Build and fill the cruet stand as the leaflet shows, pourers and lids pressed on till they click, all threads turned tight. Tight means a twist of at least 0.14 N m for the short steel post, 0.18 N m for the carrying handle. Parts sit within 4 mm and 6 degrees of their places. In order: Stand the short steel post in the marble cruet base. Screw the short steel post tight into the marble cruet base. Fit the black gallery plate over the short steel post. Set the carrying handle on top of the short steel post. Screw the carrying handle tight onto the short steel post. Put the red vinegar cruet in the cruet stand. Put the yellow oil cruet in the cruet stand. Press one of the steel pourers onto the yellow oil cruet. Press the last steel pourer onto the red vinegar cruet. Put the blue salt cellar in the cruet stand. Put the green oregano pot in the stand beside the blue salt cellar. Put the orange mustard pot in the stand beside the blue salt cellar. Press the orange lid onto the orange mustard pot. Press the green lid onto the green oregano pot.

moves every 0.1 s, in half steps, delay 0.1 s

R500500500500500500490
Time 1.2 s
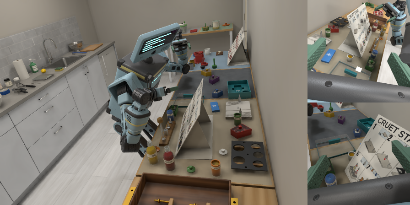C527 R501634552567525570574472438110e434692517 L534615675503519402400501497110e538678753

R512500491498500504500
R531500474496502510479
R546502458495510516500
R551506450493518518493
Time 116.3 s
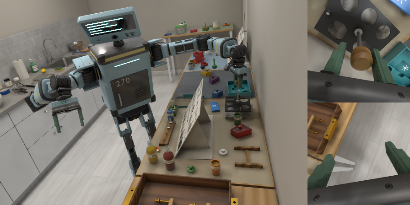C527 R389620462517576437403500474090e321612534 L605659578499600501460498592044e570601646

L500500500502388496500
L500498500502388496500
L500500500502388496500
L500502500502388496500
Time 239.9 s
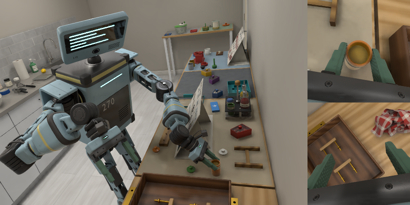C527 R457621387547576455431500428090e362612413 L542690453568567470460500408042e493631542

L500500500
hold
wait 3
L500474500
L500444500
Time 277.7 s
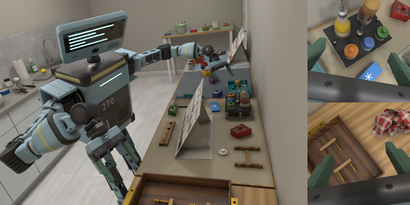C527 R457621387547576455431500428090e362611413 L594652602536572440415500448110e502610659

L500502500
hold
hold
hold
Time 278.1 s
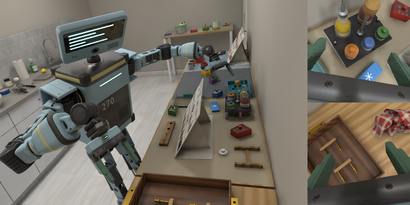C527 R457621387547576455431500428090e362611413 L594652602536572441415500448110e502610659

hold
hold
hold
hold
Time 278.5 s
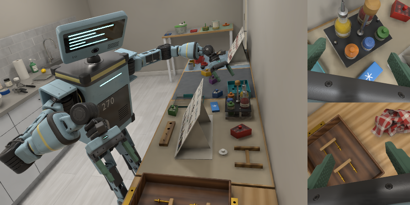C527 R457621387547576455431500428090e362611413 L594652602536572441415500448110e502610659

done
